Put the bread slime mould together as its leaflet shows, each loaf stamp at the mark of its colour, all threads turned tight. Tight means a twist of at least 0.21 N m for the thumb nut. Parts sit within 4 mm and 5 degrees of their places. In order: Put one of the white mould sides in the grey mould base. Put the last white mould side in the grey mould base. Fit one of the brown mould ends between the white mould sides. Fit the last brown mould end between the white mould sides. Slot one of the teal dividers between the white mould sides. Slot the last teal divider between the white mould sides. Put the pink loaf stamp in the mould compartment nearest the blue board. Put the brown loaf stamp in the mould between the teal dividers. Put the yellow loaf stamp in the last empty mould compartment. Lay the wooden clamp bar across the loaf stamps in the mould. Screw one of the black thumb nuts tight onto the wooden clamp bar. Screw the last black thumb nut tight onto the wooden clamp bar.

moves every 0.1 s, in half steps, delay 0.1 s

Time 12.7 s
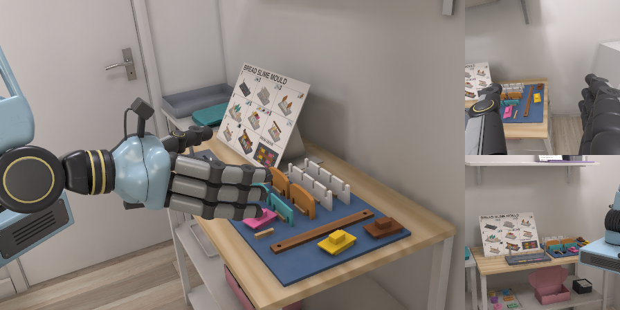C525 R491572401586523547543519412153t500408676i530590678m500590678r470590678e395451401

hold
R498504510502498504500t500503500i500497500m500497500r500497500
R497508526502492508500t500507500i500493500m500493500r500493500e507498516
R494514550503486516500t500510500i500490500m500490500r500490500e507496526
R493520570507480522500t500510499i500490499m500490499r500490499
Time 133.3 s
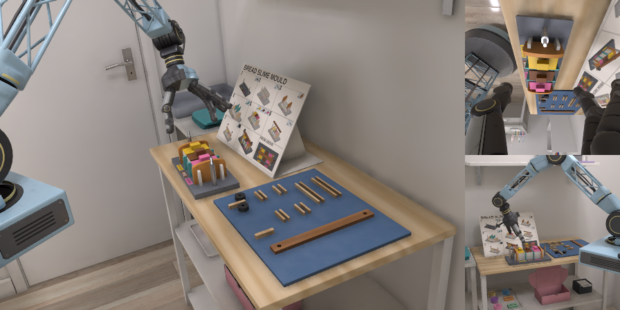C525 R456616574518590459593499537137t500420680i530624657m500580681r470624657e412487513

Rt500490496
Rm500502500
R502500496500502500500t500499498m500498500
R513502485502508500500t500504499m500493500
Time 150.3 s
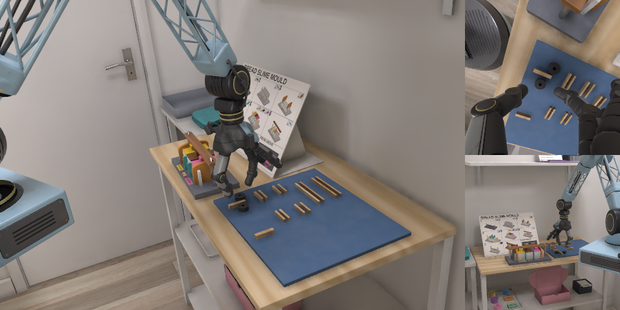C525 R491638500500600500571500570050t500459676i530624657m500532678r470625657e445473453

R504526492t500505500m500502500r500501499
Rt500503500i500499500m500499500r500501499
R500504500t500503500i500500499m500503500r500501500
Rt500502500i500503497
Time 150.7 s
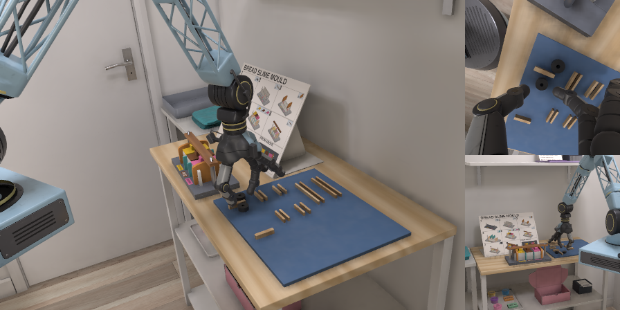C525 R492643499500600500572500570043t500463676i530622660m500529677r470624657e448476453

Ri500503497
R500502500
R498514498i500503497
R498526496i500503497
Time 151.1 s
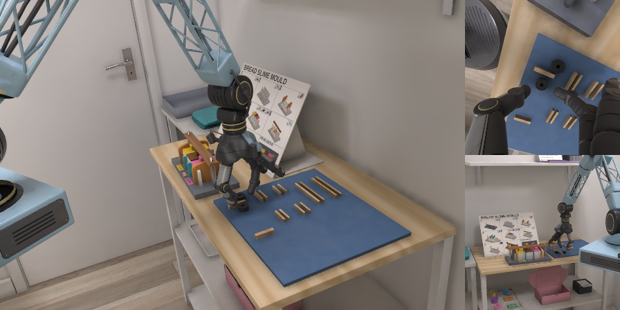C525 R492643499500600500572500570044t500465676i530619662m500532678r470625657e448476454

R498534496i500503497
R500532498
R500524500i500503497
R500516500i500503497
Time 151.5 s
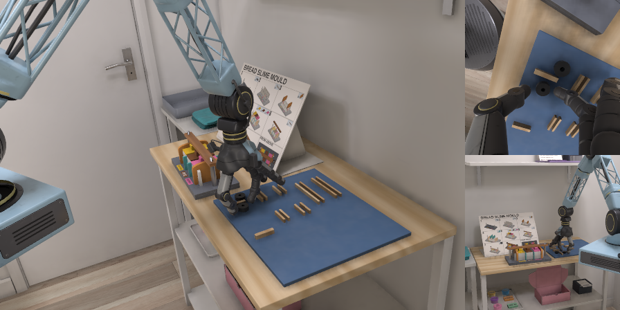C525 R492650498500600500572500570044t500465676i530617663m500532678r470625657e451480456

R500506500
Ri500505496
hold
Ri500506495
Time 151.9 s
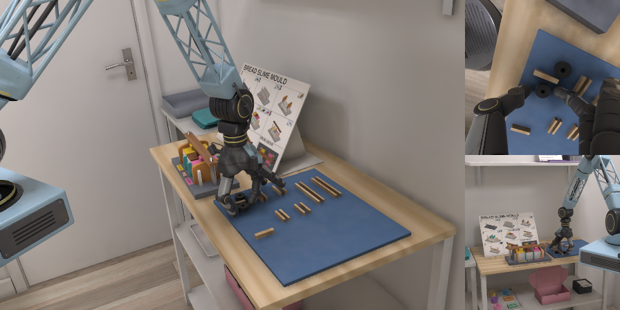C525 R492651498500600500572500570044t500465676i530617663m500532678r470625657e452481457

Rt500501500i500506495m500499500
Rt500505500m500496500
hold
Rm500496500
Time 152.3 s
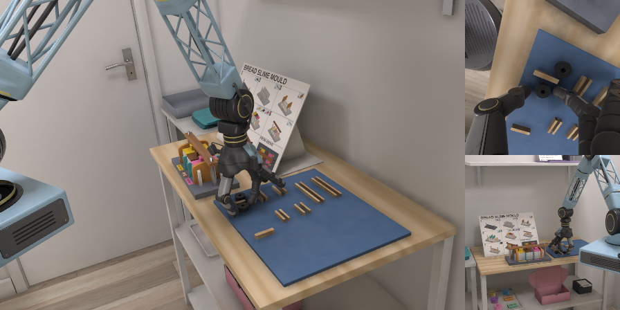C525 R492651498500600500572500570041t500466676i530624658m500530678r470625657e452481457

Rt500505500m500496501
Rt500505500m500496501
Rt500505500m500496500
Rt500506500m500494500
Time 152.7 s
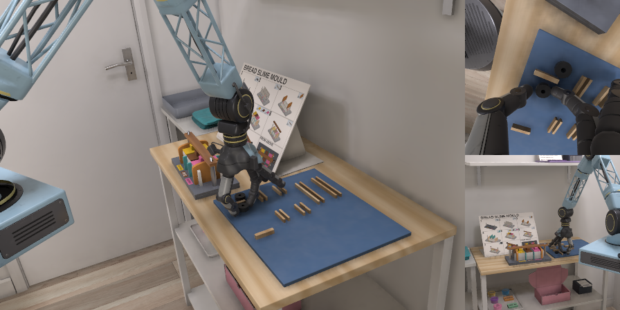C525 R492651498500600500572500570034t500469676i530624657m500526678r470625657e452481457

Rt500506500m500494500
Rt500506500m500495500
Rt500507499m500494499
Rt500506498i500499500m500493498r500499501
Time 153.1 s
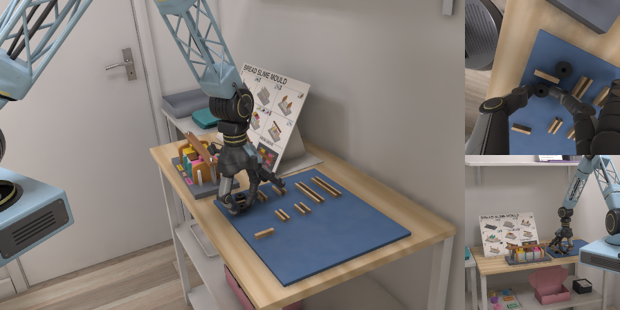C525 R492651498499600499572501570027t500471677i530624657m500521679r470625657e452481457

Rt500510496i500496504m500487495r500496504
Rt500514495i500493506m500482493r500492507
Ri500492506r500491507
Ri500492506m500482493r500492507
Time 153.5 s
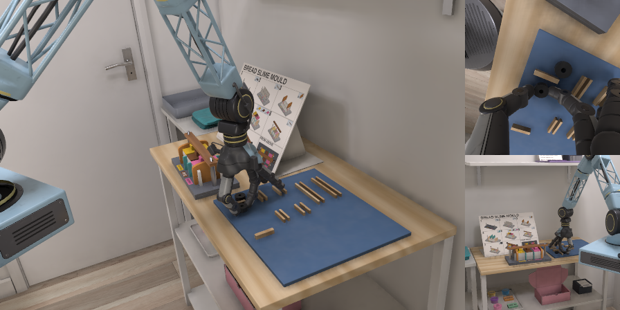C525 R492651498499600500572501570024t500473676i530619662m500520678r470619662e452481457

Ri500492506r500492506
Ri500492505r500492505
Ri500492505r500492505
R500498502i500492505r500494504
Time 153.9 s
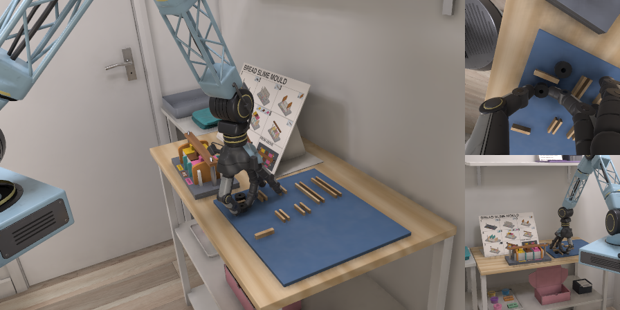C525 R492651498500600500572501570024t500473676i530609669m500520678r470608670e452481457

R500480502i500492505r500493504
R498458502i500492505r500495503
R496426508e461458470
R491408514500496500500e449450466
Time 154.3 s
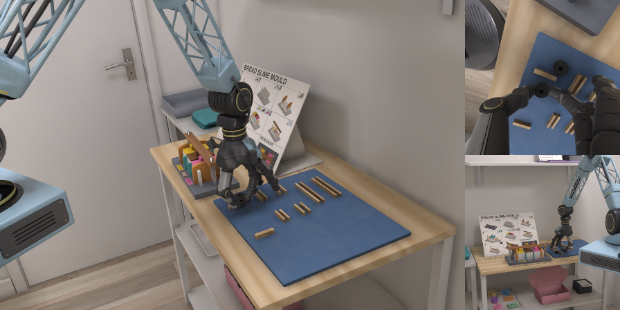C525 R492645499500600500572500570024t500473676i530600675m500520678r470602674e450478455

R487408521500486500500i500500499r500499500e449454470
R483424525500472500500
R487448523500450500500i500499500r500498500
R491466518500432500500i500496501r500497501
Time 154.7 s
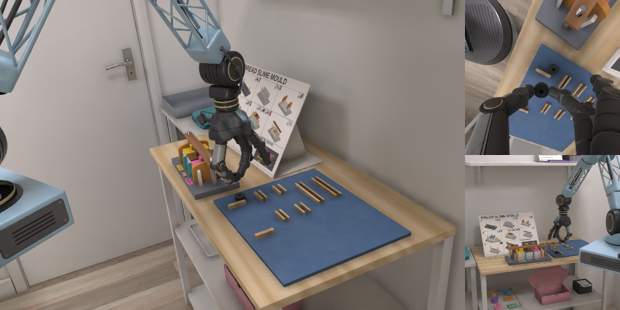C525 R489628503501600500561499579024t500473676i530598675m500520678r470600674e440469449

R491478514498424502500r500496502
R491480516500424502500
R489480518500424500500
R489480518500424500500e513506471
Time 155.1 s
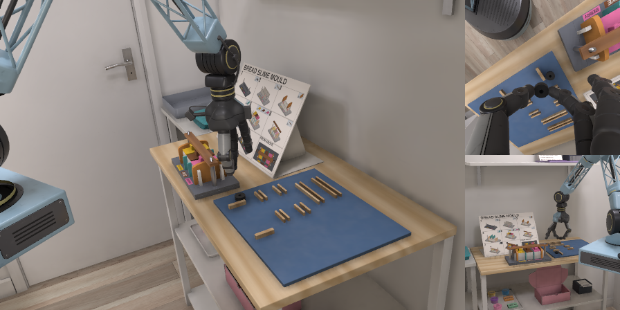C525 R487623506500600500512500599024t500473676i530594676m500520678r470596676e440468444

R489482520500424500500
R489484520500424500500
R487486519500424500500
R487486521500424500500
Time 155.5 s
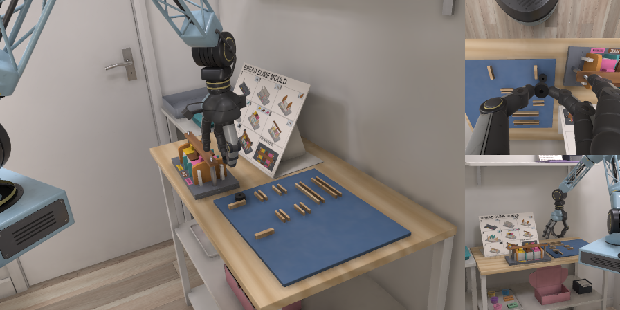C525 R485619510500600500459500591024t500473676i530594676m500520678r470596676e442469439

R487488523500424500500
R487488523500424500500e525518479
R485490525500424500500e527520479
R485490523500424500500e527522481
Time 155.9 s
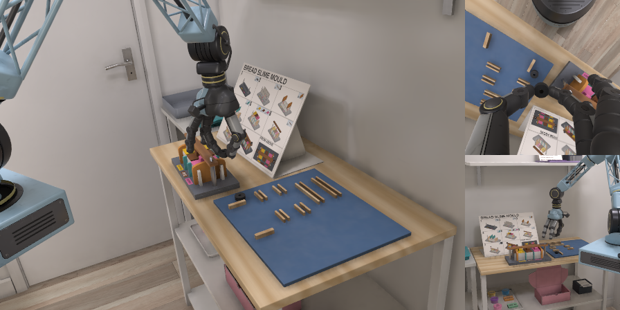C525 R482616516500600500414500551024t500473676i530594676m500520678r470596676e447473434

R485492523500424500500e525522485
R485492523500424500500e527524485
R487494521500424500500e529526485
R489494522500424500500e529528485
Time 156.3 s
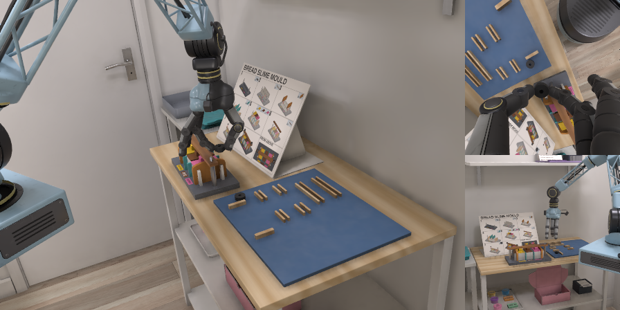C525 R479615520500600500400500505024t500473676i530594676m500520678r470596676e451476431

R487492519500424500500e531530485
R487494519500424500500e531532487
R489494518500424500500e531532487
R491496518500424500500e530534489
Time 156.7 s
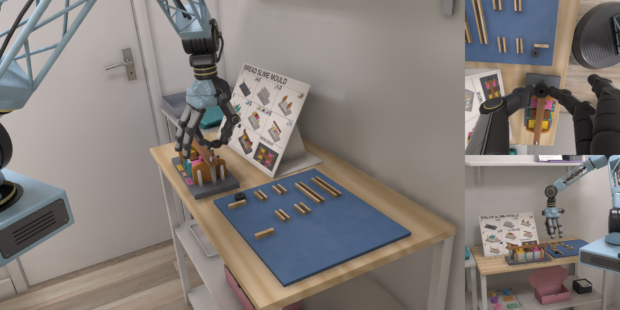C525 R477614524500600500412500453024t500473676i530594676m500520678r470596676e457482428

R491496518500424500500e530534489
R489498516500426500500e530534491
R489498518500434500500e526532495
R487500521500446500500e522528503
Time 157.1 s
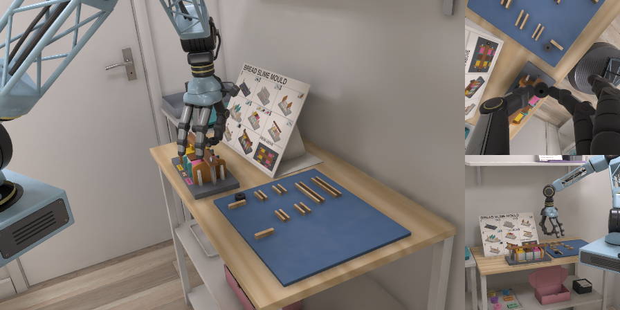C525 R475613527500600500448500414024t500473676i530594676m500520678r470596676e463489426

R485506525500468500500e517520517
R483514525e513514525
R489512518
hold
